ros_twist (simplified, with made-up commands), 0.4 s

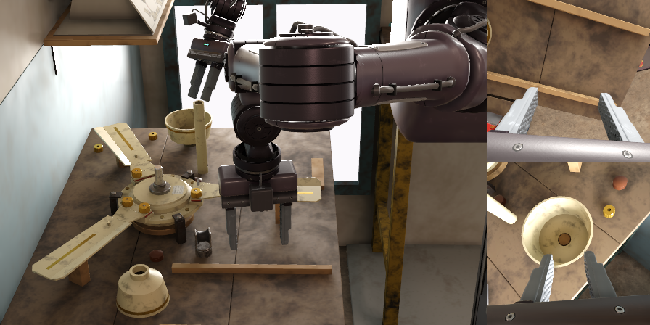R 503 -440 95, 30 53 -79, 73 -66 -17, 34. L 346 168 143, 0 -1 -100, -98 -18 0, 67. Base. Camera 290 1168 861, 6 -86 -50, -100 -6 -3

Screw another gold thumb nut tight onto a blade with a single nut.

right_twist: {linear: {x: 0.163, y: -0.055, z: -0.076}, angular: {x: 0.37, y: -0.67, z: 0.40}}
right_gripper: {position: 0.034}
left_twist: {linear: {x: 0.001, y: 0.000, z: 0.000}, angular: {x: 0.00, y: 0.00, z: 0.00}}
left_gripper: {position: 0.067}
cmd_vel: {linear: {x: 0.000, y: 0.000}, angular: {z: 0.000}}
